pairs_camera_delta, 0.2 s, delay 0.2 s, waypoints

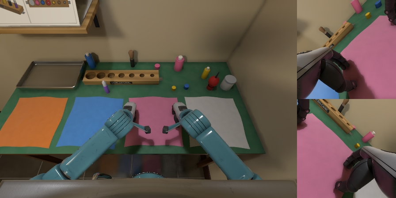R 124 90 640, 0 53 85, 0 -85 53, 48, tips 15 14 124, 21 77 125, 4 78 125. L -72 88 641, 0 52 85, 0 85 -52, 44, tips 15 -19 124, 21 -78 125, 4 -78 125. Base. Head 0 57. Camera 1362, 0 -54 -84

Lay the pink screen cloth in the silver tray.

R: rotation rx=+0.3 ry=+0.1 rz=+0.0 grip=-15 thumb thumb_x=+1 thumb_y=+9 thumb_z=-1 index index_x=+0 index_y=-5 index_z=-1 middle middle_x=+0 middle_y=-4 middle_z=+0 | L: position x=+0 y=+1 z=+0 rotation rx=-0.1 ry=+0.0 rz=+0.0 grip=+10 thumb thumb_x=+0 thumb_y=+9 thumb_z=+0 index index_x=+0 index_y=+0 index_z=+0 middle middle_x=+0 middle_y=-1 middle_z=+0 | base forward=+0 left=+0 turn_left=+0.0 | head pan=+0.1 tilt=+0.0
